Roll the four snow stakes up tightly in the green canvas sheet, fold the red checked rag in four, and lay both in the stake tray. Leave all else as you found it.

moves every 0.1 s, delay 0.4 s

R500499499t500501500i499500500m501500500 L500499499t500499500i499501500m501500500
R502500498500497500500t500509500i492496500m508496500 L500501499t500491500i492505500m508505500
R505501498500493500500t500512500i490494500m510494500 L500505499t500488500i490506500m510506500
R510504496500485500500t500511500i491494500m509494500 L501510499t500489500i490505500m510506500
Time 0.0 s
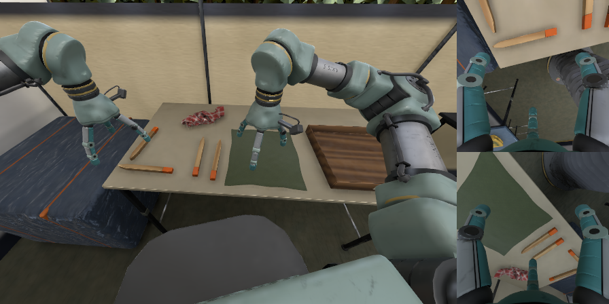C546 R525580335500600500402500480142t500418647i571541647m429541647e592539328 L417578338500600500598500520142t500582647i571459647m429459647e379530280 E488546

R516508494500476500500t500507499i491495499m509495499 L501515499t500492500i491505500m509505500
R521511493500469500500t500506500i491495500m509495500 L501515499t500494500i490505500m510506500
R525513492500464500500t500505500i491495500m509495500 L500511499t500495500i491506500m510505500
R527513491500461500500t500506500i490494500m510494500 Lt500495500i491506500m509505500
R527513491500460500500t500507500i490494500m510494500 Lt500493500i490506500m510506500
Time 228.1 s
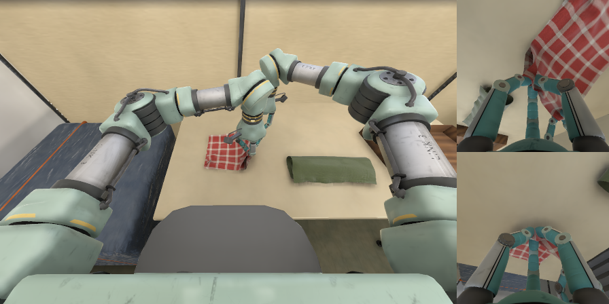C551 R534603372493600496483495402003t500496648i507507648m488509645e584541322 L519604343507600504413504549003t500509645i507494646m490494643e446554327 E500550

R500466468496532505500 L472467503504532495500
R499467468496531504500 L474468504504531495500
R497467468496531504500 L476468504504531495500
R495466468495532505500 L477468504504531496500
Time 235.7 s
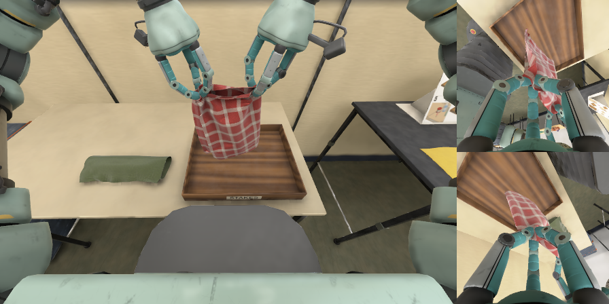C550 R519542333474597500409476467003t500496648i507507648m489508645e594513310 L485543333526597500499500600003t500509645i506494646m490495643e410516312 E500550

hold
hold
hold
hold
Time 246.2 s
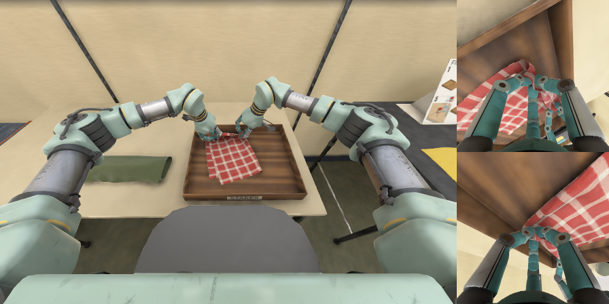C551 R519621381472594517415484450003t500495648i507507648m489508645e586562321 L484621376523594525487478597003t500509645i506494645m490495643e414565319 E500550

Rt500495500i506503501 Lm496498501
hold
Li504498501
hold
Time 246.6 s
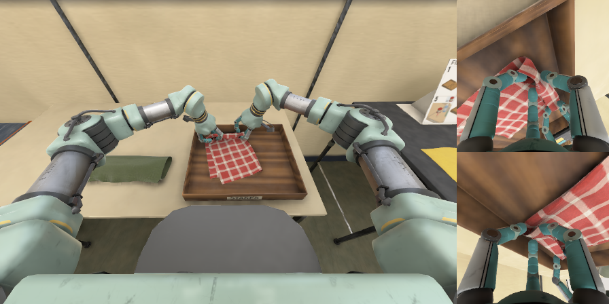C551 R519623383472594518415484450033t500475647i520512646m478513646e584563321 L484623377523594525487477596034t500527646i521488646m478487646e415566319 E500550

Li504498501
hold
Li504498501
hold
R500497500 L500498501
R501495502 L499497503i504497502
R501491504 L499494506
R502487506 L498491509
R503481506 L497486510i504499501
R504475505 L496479509i501501500
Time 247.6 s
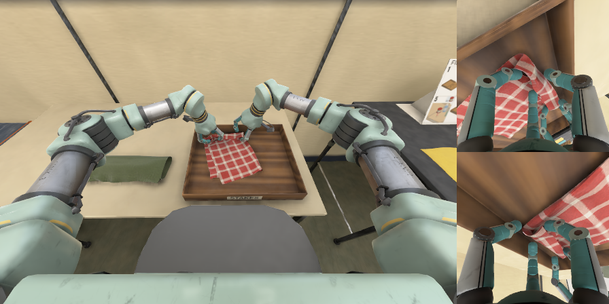C551 R519622383472594518415484451044t500470647i526515647m474515647e584563321 L484623378523594525487477596043t500530647i525485646m474485647e415566319 E500550

R507469501 L495471506i498502499
R510466496500499499500 L492466502500502501500
R518470486499498497500 L486467494499506502500
R525477476498496495500 L481473485497512503500
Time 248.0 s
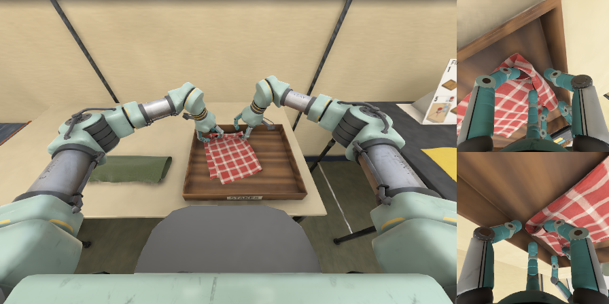C551 R519620385472594518415484451044t500470647i526515647m474515647e583561322 L484621380523594525487477596046t500530647i529483648m474485647e416565320 E500550

R530485468496494494500 L475481477496517504500i499500500
R534491463496494493500 L471487471495520504500
R534494462496494493500 L469492468495521505500
R533496463496494493500 L470494469495521505500
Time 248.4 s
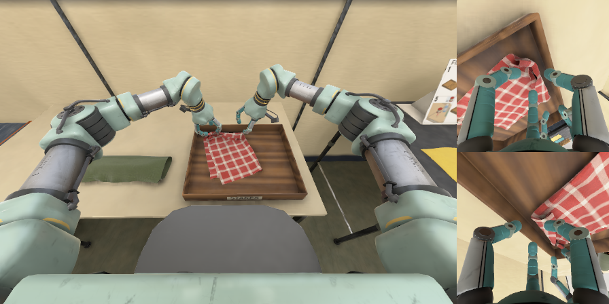C551 R522611384472594518415484450044t500470647i526515647m474515647e586556321 L482613381523594525488477597044t500530647i527485647m474485647e415559320 E500550

R527496469497495494500 L474495473496518504500
R521497476497496495500 L480496479497514503500
L487496486498509502500
L493498492
